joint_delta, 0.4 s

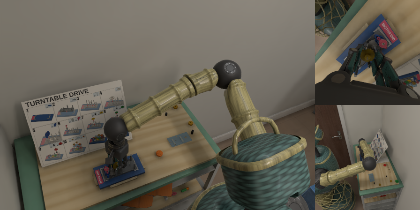R joints 113 7 79 111 -71 -75 -24, 507 219 84, 0 0 -100, 83 56 0, 35. Torso joints 482. Camera -80 359 1059, 63 -32 -71, -37 -92 8

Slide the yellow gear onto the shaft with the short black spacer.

R494498494502491506503497 T501
